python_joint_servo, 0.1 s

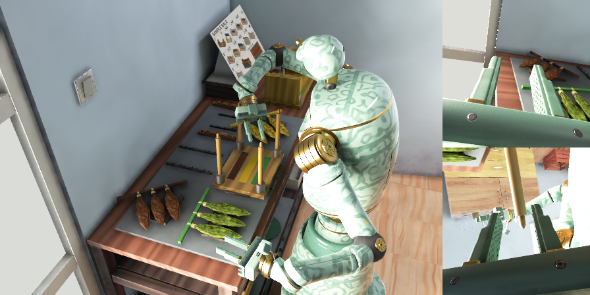R joints 103 28 -92 115 149 -53 137, 329 74 249, -46 72 -53, -83 -55 -3, 36. L joints -34 16 73 117 147 -67 -52, 271 541 208, 99 -15 0, -15 -99 0, 36. Torso joints 257. Base. Camera -56 1263 1156, 32 -73 -60, -93 -37 -5
right.servo_j([1.805, 0.484, -1.601, 2.003, 2.608, -0.918, 2.391])
right.gripper.move(0.036)
left.servo_j([-0.596, 0.276, 1.272, 2.043, 2.571, -1.163, -0.911])
left.gripper.move(0.036)
torso.move(0.257)
base.move(0.000, 0.000, 0.000)

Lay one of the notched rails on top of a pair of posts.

right.servo_j([1.864, 0.524, -1.584, 1.946, 2.631, -1.075, 2.364])
right.gripper.move(0.042)
left.servo_j([-0.597, 0.277, 1.273, 2.044, 2.571, -1.162, -0.909])
torso.move(0.256)
